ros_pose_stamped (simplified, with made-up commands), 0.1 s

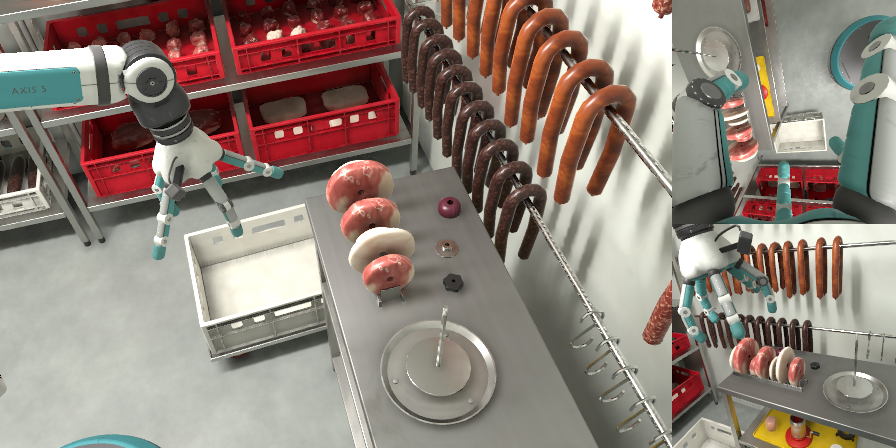R 574 -166 406, 6 -20 -98, -3 98 -20, 128, tips 0 -73 147, 113 -36 129, 42 58 147, -42 58 147, -113 -36 129. Base. Camera 350 -848 1163, 36 53 -77, 78 -62 -6
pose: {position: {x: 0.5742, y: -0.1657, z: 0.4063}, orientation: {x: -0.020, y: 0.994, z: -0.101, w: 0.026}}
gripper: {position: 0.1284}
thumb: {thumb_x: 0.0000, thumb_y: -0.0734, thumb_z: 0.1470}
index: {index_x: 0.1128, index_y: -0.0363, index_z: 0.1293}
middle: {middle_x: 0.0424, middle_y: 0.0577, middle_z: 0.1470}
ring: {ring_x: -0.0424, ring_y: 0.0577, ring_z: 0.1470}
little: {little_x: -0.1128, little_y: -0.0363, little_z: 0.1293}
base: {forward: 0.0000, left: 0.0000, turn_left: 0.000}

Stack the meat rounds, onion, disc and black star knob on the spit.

pose: {position: {x: 0.6139, y: -0.2081, z: 0.3775}, orientation: {x: -0.028, y: 0.985, z: -0.163, w: 0.046}}
gripper: {position: 0.1124}
thumb: {thumb_x: 0.0000, thumb_y: -0.0679, thumb_z: 0.1470}
index: {index_x: 0.1123, index_y: -0.0367, index_z: 0.1287}
middle: {middle_x: 0.0353, middle_y: 0.0487, middle_z: 0.1470}
ring: {ring_x: -0.0353, ring_y: 0.0487, ring_z: 0.1470}
little: {little_x: -0.1123, little_y: -0.0367, little_z: 0.1287}
